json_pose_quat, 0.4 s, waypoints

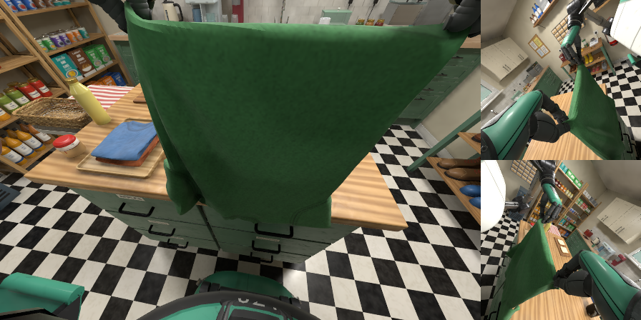R 297 -127 1292, 12 21 -97, 51 83 24, 0, tips 17 45 125, 23 53 127, 7 49 126, -13 47 122, -28 49 109. L 297 128 1295, 14 -22 -97, -51 82 -26, 0, tips 18 -36 125, 22 -51 126, 9 -51 127, -13 -47 122, -27 -49 109. Base. Head 9 43. Camera 128 12 1308, 64 11 -76, 15 -99 -2
{"right": {"position": [0.297, -0.127, 1.292], "rotation": [0.032, 0.269, 0.955, 0.119], "gripper": 0.000, "thumb": [0.017, 0.045, 0.125], "index": [0.023, 0.053, 0.127], "middle": [0.007, 0.049, 0.126], "ring": [-0.013, 0.047, 0.122], "little": [-0.028, 0.049, 0.109]}, "left": {"position": [0.297, 0.128, 1.295], "rotation": [0.037, -0.274, 0.953, -0.124], "gripper": 0.000, "thumb": [0.018, -0.036, 0.125], "index": [0.022, -0.051, 0.126], "middle": [0.009, -0.051, 0.127], "ring": [-0.013, -0.047, 0.122], "little": [-0.027, -0.049, 0.109]}, "base": [0.000, 0.000, 0.000], "head": [0.150, 0.750]}

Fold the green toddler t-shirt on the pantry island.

{"right": {"position": [0.310, -0.126, 1.251], "rotation": [0.034, 0.273, 0.954, 0.119], "thumb": [0.019, 0.080, 0.107], "index": [0.019, 0.029, 0.115], "middle": [0.005, 0.038, 0.119]}, "left": {"position": [0.309, 0.130, 1.253], "rotation": [0.035, -0.276, 0.952, -0.128], "thumb": [0.019, -0.073, 0.106], "index": [0.018, -0.030, 0.115], "middle": [0.005, -0.039, 0.120], "ring": [-0.013, -0.048, 0.121], "little": [-0.028, -0.050, 0.109]}}
